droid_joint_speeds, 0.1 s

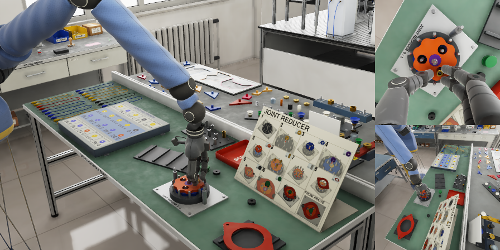R joints 22 125 -88 100 -23 25 83, 134 -968 75, 6 3 -100, 100 -2 6, 16, tips 0 -20 177, 15 18 178, -15 18 178. Torso joints 693. Base. Camera -1157 -1422 905, 85 32 -41, 32 -94 -6

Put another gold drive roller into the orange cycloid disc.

[-0.02, 0.15, 0.11, 0.07, -0.08, 0.08, 0.01, 0.90, 0.000, 0.000, 0.000, 0.000, 0.000, 0.000, 0.000, 0.000, 0.000, -0.002, 0.000, 0.000, 0.00]
